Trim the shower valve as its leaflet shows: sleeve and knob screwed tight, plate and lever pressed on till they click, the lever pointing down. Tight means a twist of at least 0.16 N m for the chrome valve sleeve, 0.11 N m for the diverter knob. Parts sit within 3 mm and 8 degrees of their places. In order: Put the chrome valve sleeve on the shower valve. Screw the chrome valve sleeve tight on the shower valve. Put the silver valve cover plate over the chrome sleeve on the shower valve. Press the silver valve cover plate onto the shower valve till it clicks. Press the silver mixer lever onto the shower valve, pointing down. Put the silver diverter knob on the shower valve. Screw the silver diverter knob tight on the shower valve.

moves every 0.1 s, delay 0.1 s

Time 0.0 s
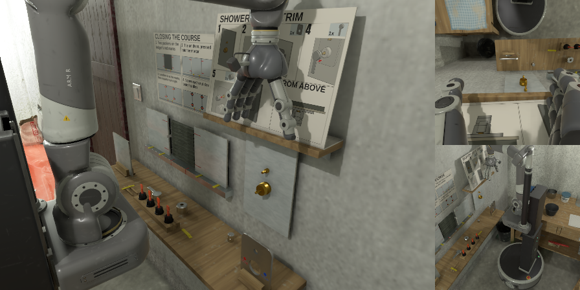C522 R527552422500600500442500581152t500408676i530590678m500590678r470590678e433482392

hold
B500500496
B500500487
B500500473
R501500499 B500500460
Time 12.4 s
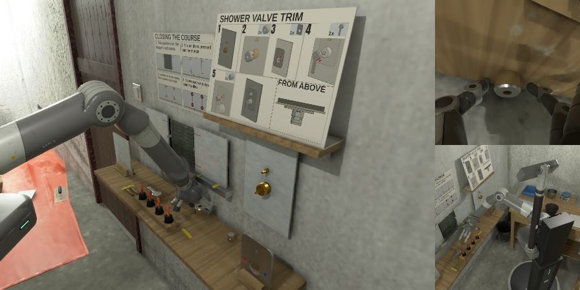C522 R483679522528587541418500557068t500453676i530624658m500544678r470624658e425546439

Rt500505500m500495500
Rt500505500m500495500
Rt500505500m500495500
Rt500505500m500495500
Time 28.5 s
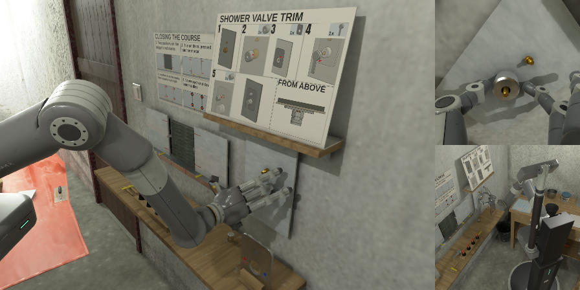C522 R535619454575500566545428448058t500458676i530613666m500539678r470614666e439535380

R500500500459501466500i500508494
R500500501459500466500r500504497e494495534
R500500501460500466500i500502498
R500499500460501466500
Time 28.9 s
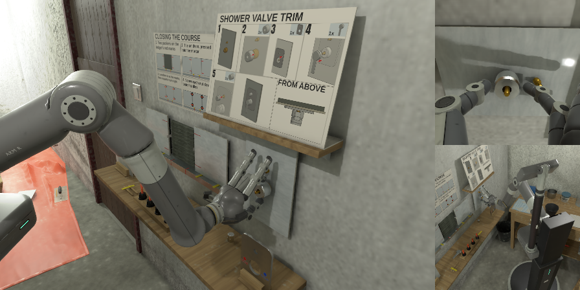C522 R535619454575500566496400505057t500458676i530624658m500539678r470624658e437533393

R500500499460501466500i500502498r500501499
R500500500460501466500
R500500501460501465500i500504496e493504534
R500500500460500465500r500502498
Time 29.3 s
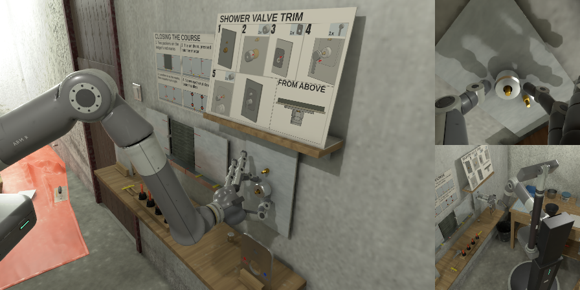C522 R535619454576500565450436558057t500458676i530622659m500539678r470623659e435533406

R500500500460500466500
R500500500460501466500
R500500500460501466500i500504496
R500500501460501466500r500503497
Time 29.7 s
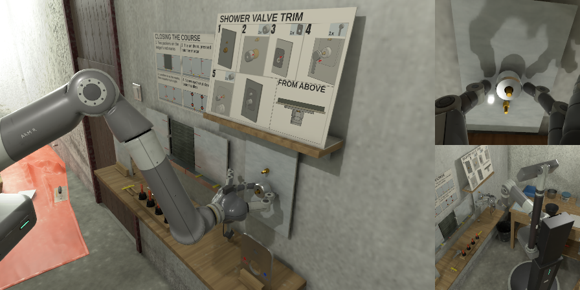C522 R535619454575500566435514575057t500458676i530622660m500539678r470623659e431536421

R500500500460501465500e489516534
R500500500460500465500
R500500501460500466500
R500500500461501465500
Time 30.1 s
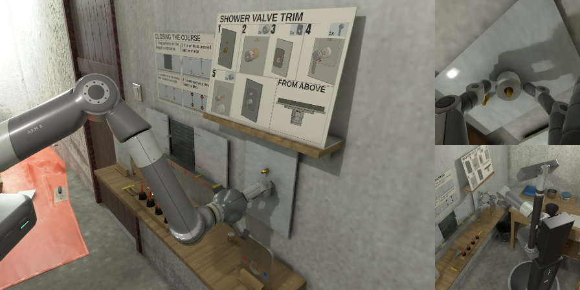C522 R535619454575501566462582543057t500458676i530622660m500539678r470623659e426542435

R499500500461500465500
R500501500460500466500
R500500500460501465500
R500500500461501465500
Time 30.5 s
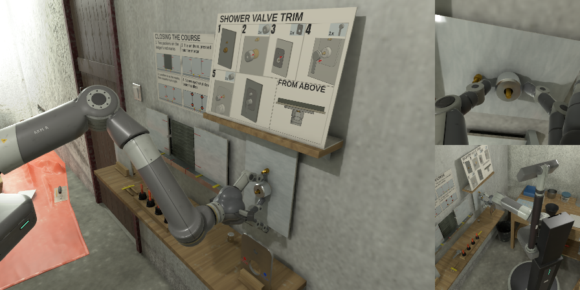C522 R535619454575501566513598483057t500458676i530622660m500539678r470622659e420553448

R500501500461500465500e484542526
R500501500460500466500
R499501500463500468500
R499500499478500480500
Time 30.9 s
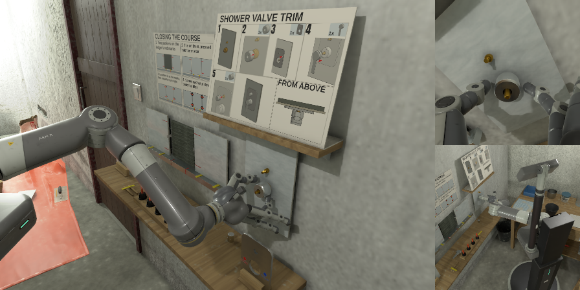C522 R535619454575501566556551435057t500458676i530622660m500539678r470622659e413570459

R500501499494501493500
hold
hold
R501500499
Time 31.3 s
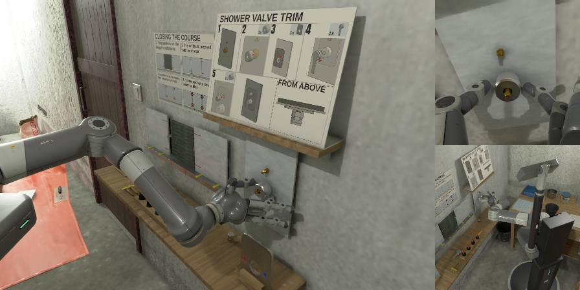C522 R535619454576500565563526427057t500458676i530622660m500539678r470622659e410577462

hold
R500500499t500505500i500503497m500495500r500502498
Re499505501
Rt500505500m500495500e497510503
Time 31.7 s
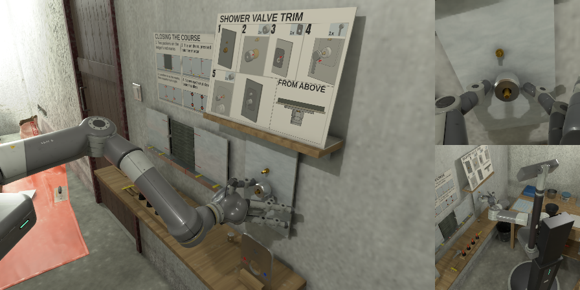C522 R535619454576500565563527427056t500459676i530622660m500538678r470622659e410577462

R500500500500500501500t500505500m500495500e496509503
R500501500501500501500t500505500m500495500e497508502
Rt500501500m500495500
R500500500501500501500t500501500m500499500
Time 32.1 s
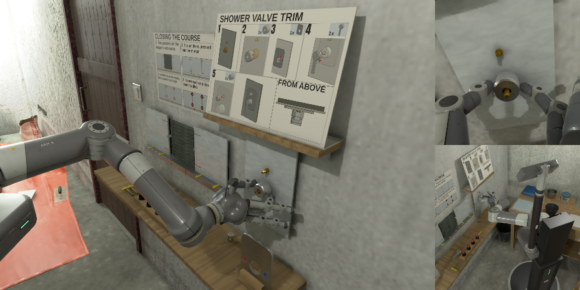C522 R535619454576500565562528427045t500464676i530621660m500532678r470621660e409580463

R500500500502500502500t500508498i500502499m500487496r500501499
R500499500512500510500t500517496i500498502m500476492r500498502
R500500500528500523500t500522493i500494505m500468488r500494505
R500500499538500532500i500492506r500492506
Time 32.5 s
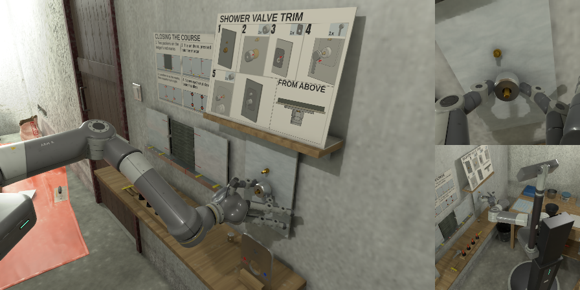C522 R535619454576500565560538430042t500466676i530621660m500531678r470620661e410578462

R500499499540500534500t500522493i500491507m500467488r500492506
R500499499540500534500i500493505r500493505
R500499499540499535500i500492505r500493504
R500499499539499534500i500495503r500494504e517463469
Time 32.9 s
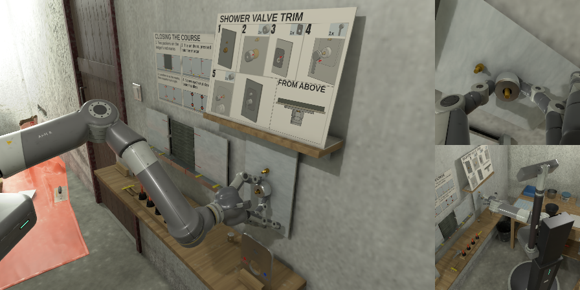C522 R535620454576499565525592471040t500467675i530612667m500530678r470612668e417560454

R499499499538500532500i500495503r500495503
R499499499537500532500i500494503r500494503
R500499499538499533500r500496502
R500498499539499534500i500495502r500496502
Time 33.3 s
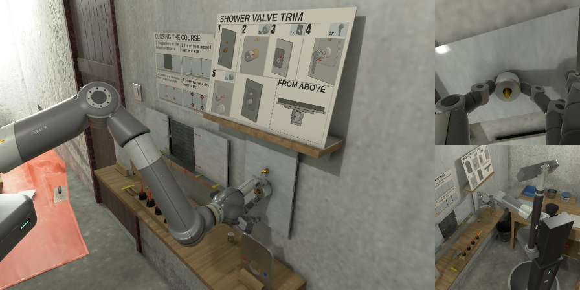C522 R535620454576500565475592530040t500467675i530605672m500531678r470604672e424546441

R500498499540500535500i500495502r500496502
R500498499540500534500t500520493i500495502r500496502
R500498499540500534500t500520494i500495502
R500498499541499534500r500497501
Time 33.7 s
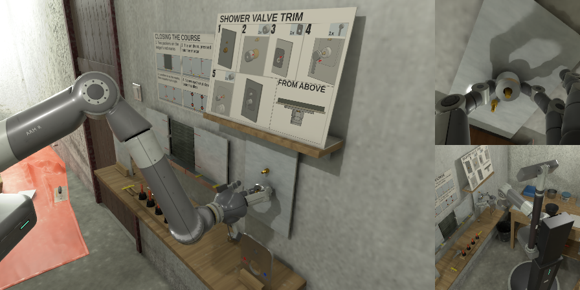C522 R535620454576500565439535571040t500468675i530598675m500531678r470599675e429538427

R500498499541499534500
R500498499540500534500
R500498499540500534500m500466487r500498501
R500498498540499534500e506496471
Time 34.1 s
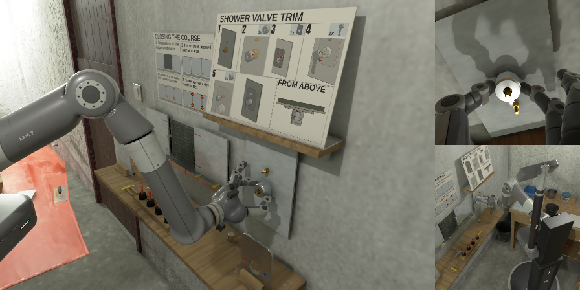C522 R535620455576500565442455568040t500467675i530595676m500531678r470596676e433534412

R501499498540499534500
R501499498540500534500
R501499498541500534500
R501499498541500534500
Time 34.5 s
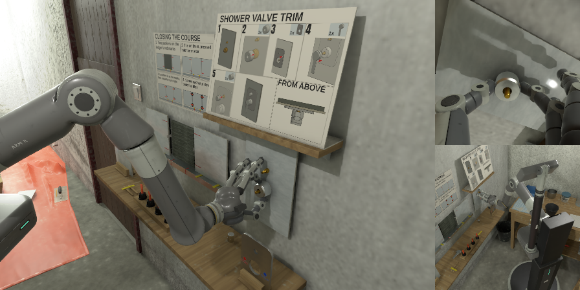C522 R535620455576500565481404522040t500467676i530595676m500530678r470595677e436533399

R501499498540499534500e505503471
R501500498541499535500
R501500499541500535500
R500500499540500534500
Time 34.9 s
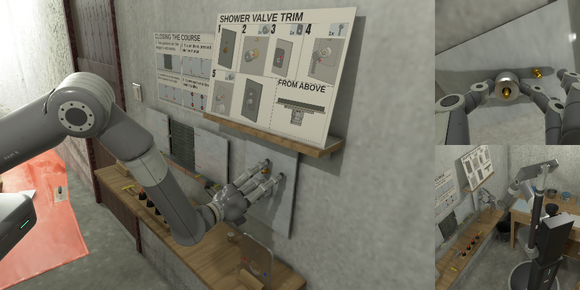C522 R535619455576500565533414462040t500466676i530595676m500529678r470594677e439534385

R500500499540500534500
R500501499541500534500e502513469
R500501499541500534500
R500500499534500529500
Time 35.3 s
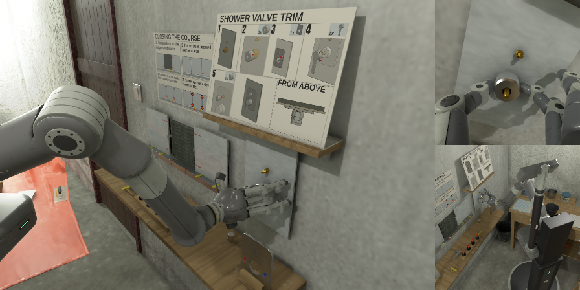C522 R535619455576500565563478426040t500466676i530595676m500529678r470594677e440539371

R500500499518499515500
hold
R499500500500500500500
hold
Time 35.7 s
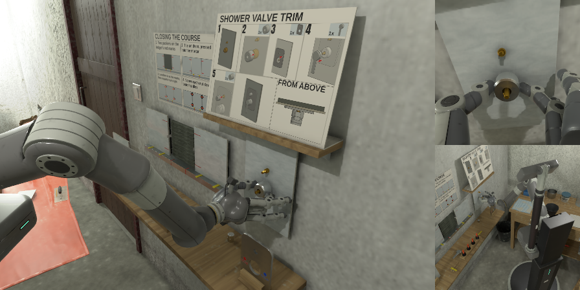C522 R535619454576500565564520426040t500466676i530595676m500530678r470594677e440543363

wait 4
R499500499
hold
hold
Rt500513496m500480494
R499500499499500499500t500502499m500496499
R499500499498500498500t500499500m500501500
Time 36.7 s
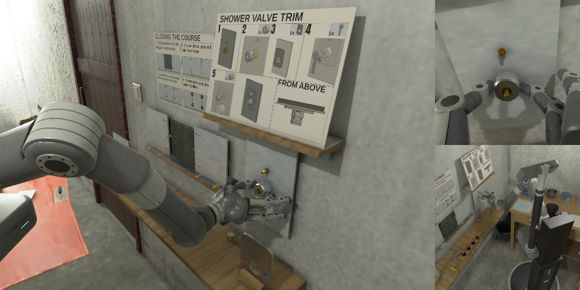C522 R535619454576500565564519425041t500466676i530595676m500530678r470594677e440543364

R499499500495500495500t500498500m500502500
R499500500481500484500t500497500m500503500
R499500500466500472500t500494500i500505498m500507500r500506497e499485529
R500500501460500467500t500493500i500517491m500507500r500517491
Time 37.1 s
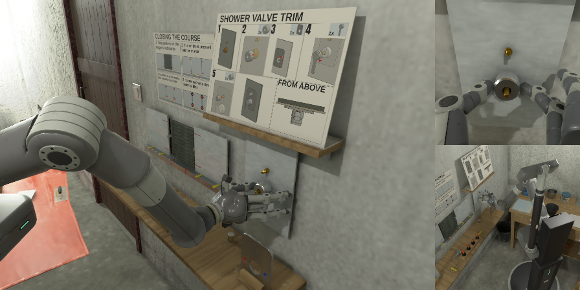C522 R535619454576500565565491424047t500463676i530595676m500533678r470595677e440541367

R501500501459500466500t500496500i500520489r500520488
R501500499459500465500t500499500i500519488m500502500r500519487
R500499500460500466500i500514489r500514490e496491533
R500499500460500466500i500509492r500510492
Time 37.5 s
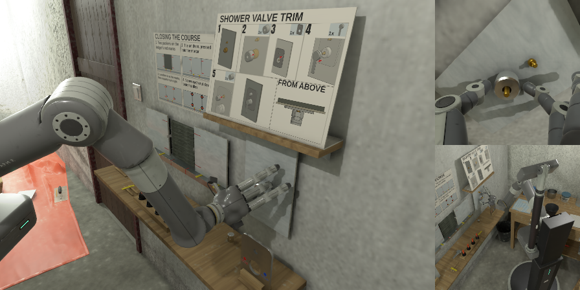C522 R535620454576500565540421454058t500458676i530616664m500539678r470616664e439535381

R500500501460501466500i500506495r500506495
R500500500460501466500i500504497
R500500500459501466500r500505496e494497533
R500500500459500466500
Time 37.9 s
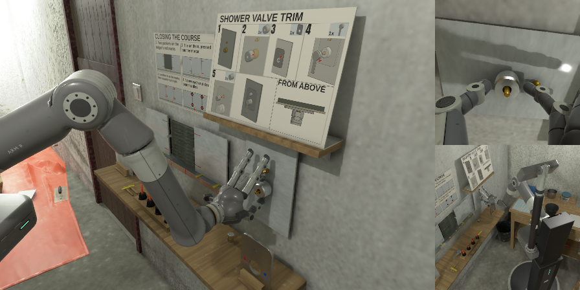C522 R535619454576500565490401512057t500459676i530625657m500539678r470621660e437533394

R500500501460500466500r500503497
R500500500460501466500
R500500500460501465500e493504534
R500500501460500465500
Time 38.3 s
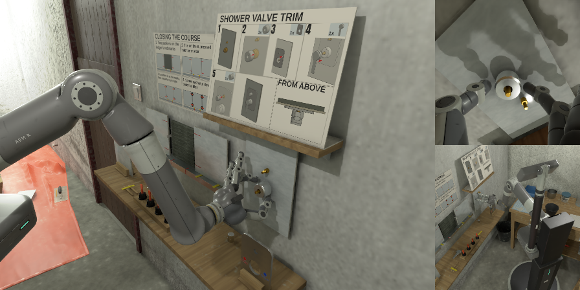C522 R535619454576500566446445563057t500459676i530625657m500539678r470625657e434533408

R500500501460500466500
R500500499460501466500
R500499500460501465500
R500500501460501465500e489515534
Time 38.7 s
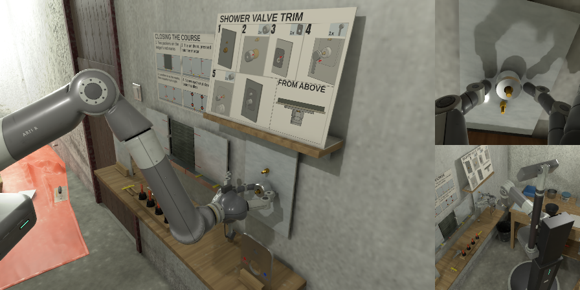C522 R535619454575501566436524573057t500459676i530625657m500539678r470625657e431536422

R500501500461501466500
R499500500460500466500
R500500500460500466500
R500500500461500465500
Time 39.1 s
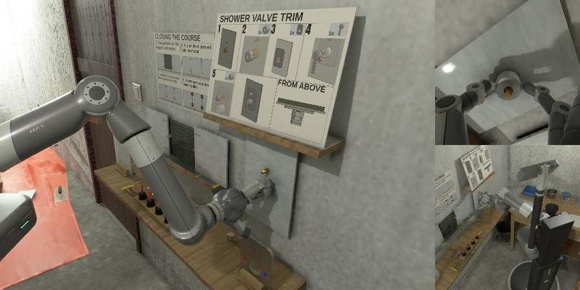C522 R535619454575501566467587536057t500459676i530625657m500539678r470625657e426543436

R500500500461501465500
R500500500460501465500
R499500500460500465500e483534530
R500501500460500465500
